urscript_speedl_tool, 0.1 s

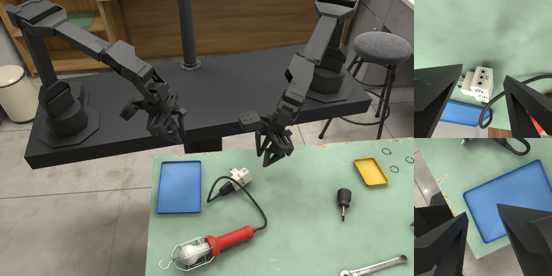R -99 608 586, 32 94 -10, -16 -5 -99, 30. L 126 683 567, -32 93 -17, 23 -10 -97, 42. Camera 760, -3 72 69, 100 4 0

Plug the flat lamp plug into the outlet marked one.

speedl(in_tool([0.000, 0.000, 0.000, 0.00, 0.00, 0.00]), a=5) # right
rq_move(140) # right
speedl(in_tool([0.027, -0.036, -0.101, 0.00, 0.00, 0.00]), a=5) # left
rq_move(94) # left
